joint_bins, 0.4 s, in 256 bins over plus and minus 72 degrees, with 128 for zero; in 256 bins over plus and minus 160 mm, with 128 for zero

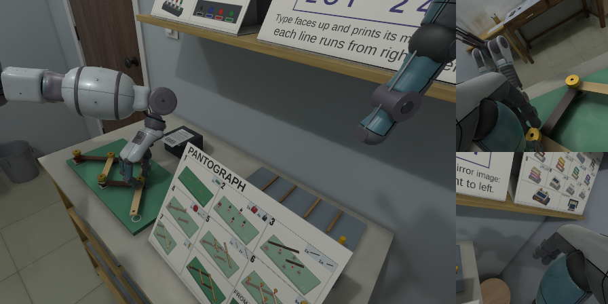R joints 148 38 -81 117 -92 115 -78, 591 -99 521, 0 -1 -100, 87 -50 0, 119, tips 21 -14 152, 30 130 154, 6 130 155. L joints 81 82 -65 106 111 -104 -128, 461 506 68, 0 0 -100, 89 46 0, 17, tips 21 -39 153, 34 -77 154, 9 -77 154. Torso joints 436. Base. Camera 334 -136 609, 48 66 -58, 83 -56 6

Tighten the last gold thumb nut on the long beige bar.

128 128 128 128 128 128 128 255 128 128 128 128 128 128 128 128 128 120 143 129 129 149 169 170 42 128 135 129 128 125 128 127 124 129 128 128 128 128
